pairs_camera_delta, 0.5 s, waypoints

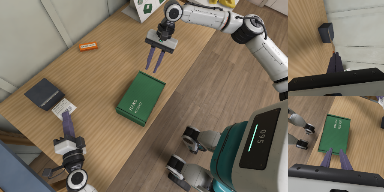R 36 -136 688, -27 68 68, -91 -42 6, 30. L -324 81 584, -42 -75 51, -12 -51 -85, 0. Base. Camera 743, 9 -39 -92

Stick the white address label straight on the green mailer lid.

R: position x=+2 y=+1 z=-2 rotation rx=+0.0 ry=-0.1 rz=+0.0 | L: position x=+171 y=-54 z=+11 rotation rx=-12.8 ry=+4.0 rz=-7.0 grip=-1 | base forward=-1 left=+0 turn_left=+0.0
